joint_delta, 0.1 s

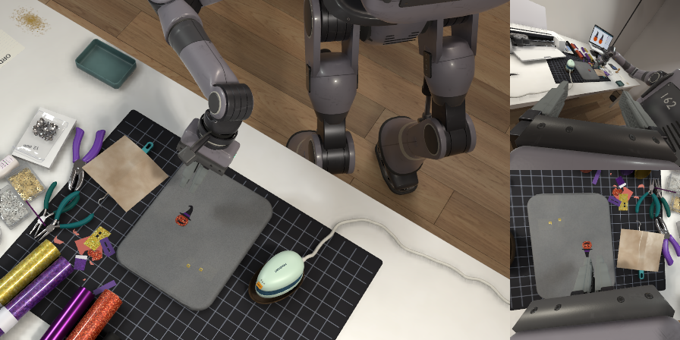R joints -5 68 11 110 -133 96 48, 377 -553 98, 18 -37 -91, -62 -76 18, 9. L joints 39 35 -16 118 -73 71 -12, 395 89 320, 6 -98 -21, -94 -12 31, 94. Torso joints 313. Camera 1047 -652 1407, -45 15 -88, 20 98 6

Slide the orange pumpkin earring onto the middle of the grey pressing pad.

R529498461463492474487501 L501499499499500500500500
